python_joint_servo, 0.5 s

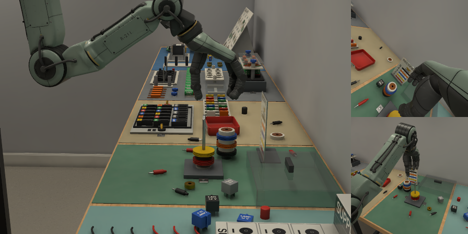R joints 17 0 124 15 -89 -20, 533 -63 199, 2 0 -100, 99 13 2, 67, tips 19 13 148, 27 99 150, 5 99 150, -16 99 145. Torso joints 821. Camera 320 -1326 515, 8 95 -29, 100 -9 0
arm.servo_j([0.291, 0.005, 2.161, 0.254, -1.549, -0.342])
arm.gripper.move(0.067)
arm.move_thumb(0.019, 0.013, 0.148)
arm.move_index(0.027, 0.099, 0.150)
arm.move_middle(0.005, 0.099, 0.150)
arm.move_ring(-0.016, 0.099, 0.145)
torso.move(0.821)

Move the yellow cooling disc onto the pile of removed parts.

arm.servo_j([0.478, -0.059, 2.060, 0.419, -1.498, -0.653])
arm.move_index(0.028, 0.099, 0.150)
arm.move_ring(-0.016, 0.100, 0.145)
